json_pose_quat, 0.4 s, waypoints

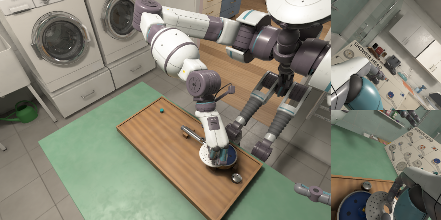R 655 39 96, 4 3 -100, 59 81 5, 15, tips 24 33 133, 26 81 135, 9 55 79. L 758 310 276, 49 -85 -19, -87 -49 -7, 119, tips 21 13 152, 30 -130 154, 6 -130 154. Camera 1011 208 701, -46 -52 -71, -72 70 -5
{"right": {"position": [0.655, 0.039, 0.096], "rotation": [0.012, 0.311, 0.950, 0.020], "gripper": 0.015, "thumb": [0.024, 0.033, 0.133], "index": [0.026, 0.081, 0.135], "middle": [0.009, 0.055, 0.079]}, "left": {"position": [0.758, 0.310, 0.276], "rotation": [0.296, 0.655, -0.409, 0.562], "gripper": 0.119, "thumb": [0.021, 0.013, 0.152], "index": [0.030, -0.130, 0.154], "middle": [0.006, -0.130, 0.154]}}

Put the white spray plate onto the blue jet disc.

{"right": {"position": [0.634, 0.047, 0.095], "rotation": [-0.001, 0.074, 0.997, 0.022], "gripper": 0.000, "thumb": [0.024, 0.035, 0.132], "index": [0.027, 0.077, 0.134], "middle": [0.009, 0.055, 0.080]}, "left": {"position": [0.759, 0.310, 0.276]}}
